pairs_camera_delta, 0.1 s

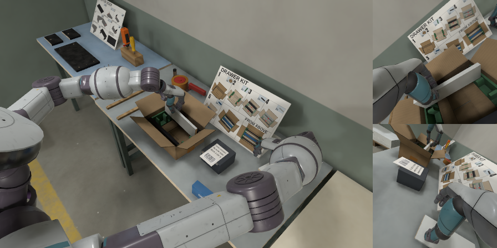R 357 168 1160, -2 70 71, -50 -62 60, 88, tips 21 3 153, 29 112 155, 6 112 154. L -56 -73 1288, -3 69 72, -78 44 -45, 5, tips 20 -46 153, 26 -72 154, 6 -72 154. Base. Camera 1009, 0 -70 -71

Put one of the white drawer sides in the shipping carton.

R: position x=+0 y=+0 z=+0 grip=-1 thumb thumb_x=+0 thumb_y=+0 thumb_z=+0 index index_x=+0 index_y=-1 index_z=+0 middle middle_x=+0 middle_y=+0 middle_z=+0 | L: position x=-1 y=+2 z=+3 rotation rx=-0.7 ry=+0.5 rz=-0.4 grip=-5 thumb thumb_x=+4 thumb_y=-34 thumb_z=-15 index index_x=+3 index_y=+27 index_z=-12 middle middle_x=+1 middle_y=+11 middle_z=-6 | base forward=+0 left=+0 turn_left=+0.0
